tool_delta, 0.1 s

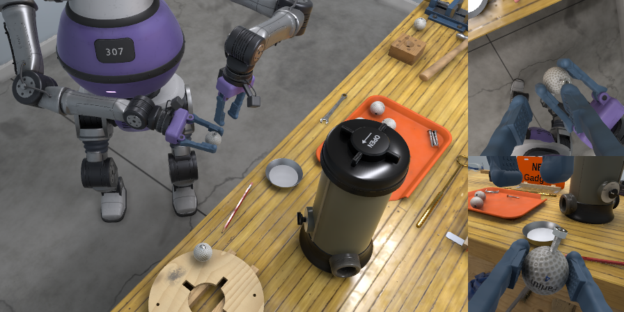R -28 966 877, 94 17 -28, -31 22 -92, 36. L 3 885 885, -19 98 -6, -70 -18 -69, 33. Camera 1059, 2 76 65, 100 -2 0

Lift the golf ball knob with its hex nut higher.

R503505489499501518464 L496499483493508511505
